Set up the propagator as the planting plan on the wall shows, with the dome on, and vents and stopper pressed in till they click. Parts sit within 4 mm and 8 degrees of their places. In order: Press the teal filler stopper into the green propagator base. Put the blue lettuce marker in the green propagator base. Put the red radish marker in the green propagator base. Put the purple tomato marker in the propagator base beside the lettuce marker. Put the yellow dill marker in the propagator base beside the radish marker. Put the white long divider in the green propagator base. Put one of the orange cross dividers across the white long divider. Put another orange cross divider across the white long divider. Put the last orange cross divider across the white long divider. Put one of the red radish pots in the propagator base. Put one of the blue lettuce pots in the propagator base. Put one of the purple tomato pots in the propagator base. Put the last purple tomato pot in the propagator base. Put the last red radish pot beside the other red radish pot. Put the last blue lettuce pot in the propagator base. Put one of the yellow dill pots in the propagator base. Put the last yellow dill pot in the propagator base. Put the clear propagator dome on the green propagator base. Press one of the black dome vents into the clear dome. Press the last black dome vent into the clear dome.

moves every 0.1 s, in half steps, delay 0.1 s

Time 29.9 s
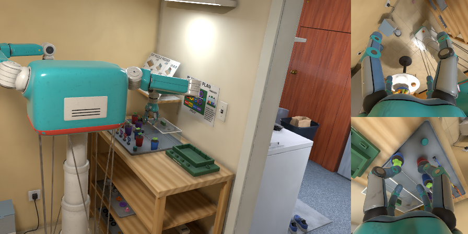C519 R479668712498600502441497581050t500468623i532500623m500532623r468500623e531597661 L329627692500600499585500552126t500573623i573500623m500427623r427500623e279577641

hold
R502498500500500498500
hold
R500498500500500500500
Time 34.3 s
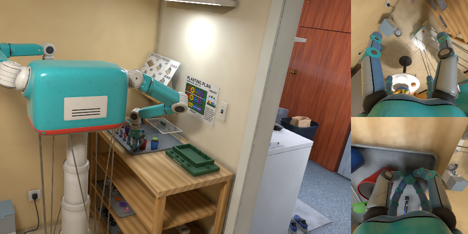C519 R461709702505600504401505514023t500482624i519500624m500519624r482500624e519624678 L329627692500600499585500552126t500573623i573500623m500427623r427500623e279577641

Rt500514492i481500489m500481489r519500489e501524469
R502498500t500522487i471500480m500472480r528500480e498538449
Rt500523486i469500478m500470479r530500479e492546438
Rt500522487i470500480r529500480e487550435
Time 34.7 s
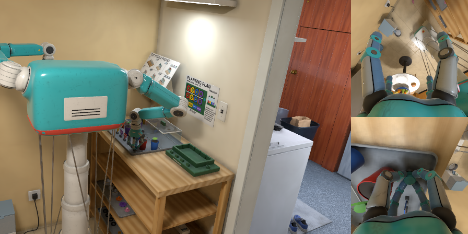C519 R461709702505600503401504514019t500484623i517500623m500516623r484500623e519628672 L329627692500600499585500552126t500573623i573500623m500427623r427500623e279577641

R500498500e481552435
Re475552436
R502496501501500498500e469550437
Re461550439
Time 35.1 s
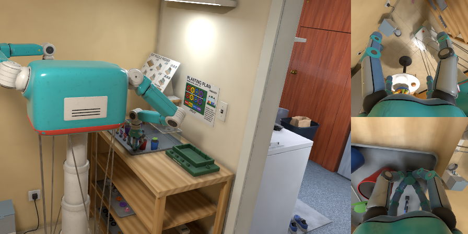C519 R461710702505600503401504514019t500484623i517500623m500516623r484500623e515639658 L329627692500600499585500552126t500573623i573500623m500427623r427500623e279577641

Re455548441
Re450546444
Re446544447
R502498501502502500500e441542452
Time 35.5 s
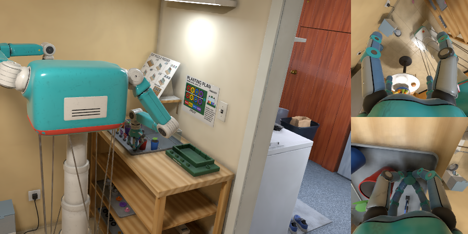C519 R461709702505600503401505514019t500484623i517500623m500516623r484500623e505650645 L329627692500600499585500552126t500573623i573500623m500427623r427500623e279577641

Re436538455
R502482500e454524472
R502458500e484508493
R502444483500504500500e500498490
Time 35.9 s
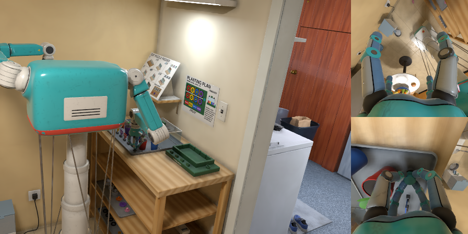C519 R461707702505600504401505514019t500484623i517500623m500516623r484500623e494657636 L329627692500600499585500552126t500573623i573500623m500427623r427500623e279577641

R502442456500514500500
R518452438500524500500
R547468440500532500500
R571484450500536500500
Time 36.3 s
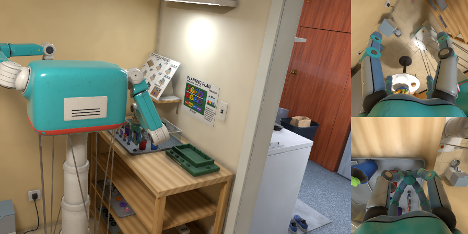C519 R464696692506600503404504527019t500484623i517500623m500516623r484500623e494655629 L329627692500600499585500552126t500573623i573500623m500427623r427500623e279577641

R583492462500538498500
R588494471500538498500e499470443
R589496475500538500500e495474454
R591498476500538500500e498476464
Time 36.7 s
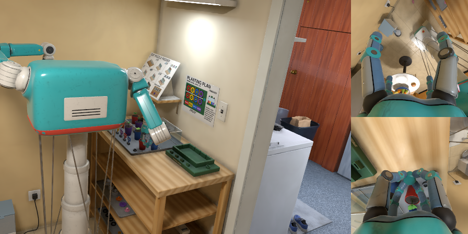C519 R482695685507600502415505553019t500484623i517500623m500516623r484500623e495648614 L329627692500600499585500552126t500573623i573500623m500427623r427500623e279577641

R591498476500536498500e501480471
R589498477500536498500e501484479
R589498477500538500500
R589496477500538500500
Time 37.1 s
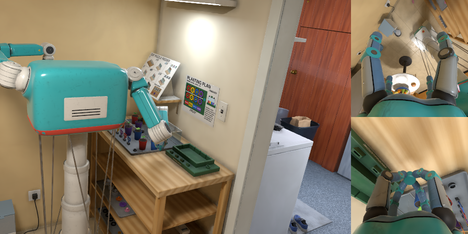C519 R502695680507600500434505575019t500484623i517500623m500516623r484500623e495643607 L329627692500600499585500552126t500573623i573500623m500427623r427500623e279577641

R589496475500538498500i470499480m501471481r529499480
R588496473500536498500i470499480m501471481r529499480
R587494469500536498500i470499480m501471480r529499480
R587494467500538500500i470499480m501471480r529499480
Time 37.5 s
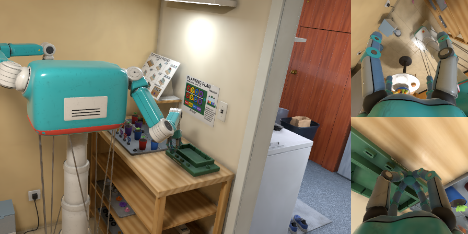C519 R521694674506600498457505590019t500484623i517500623m500516623r484500623e497640605 L329627692500600499585500552126t500573623i573500623m500427623r427500623e279577641

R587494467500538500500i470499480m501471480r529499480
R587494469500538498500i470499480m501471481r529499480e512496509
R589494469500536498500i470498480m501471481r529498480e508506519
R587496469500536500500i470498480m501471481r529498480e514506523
